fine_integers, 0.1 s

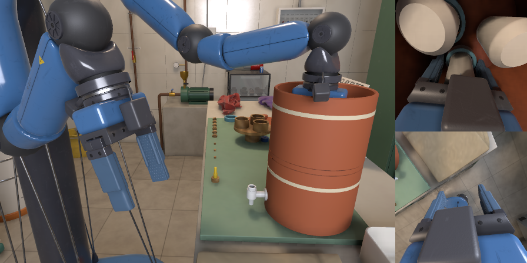R 426 -302 1028, 34 -6 -94, -9 -100 3, 75. L 659 -6 1002, -1 1 -100, 97 -24 -1, 75. Base. Camera 610 -586 1223, -32 89 -33, 94 33 -1
42632,-30173,102848,30485,-1277,5411,7521,65886,-592,100222,-24636,-19344,1,7514,0,0,0

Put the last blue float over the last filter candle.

42625,-30172,102854,30484,-1276,5413,7521,65910,-598,102984,-24643,-19349,-7,7514,3,-12,-3
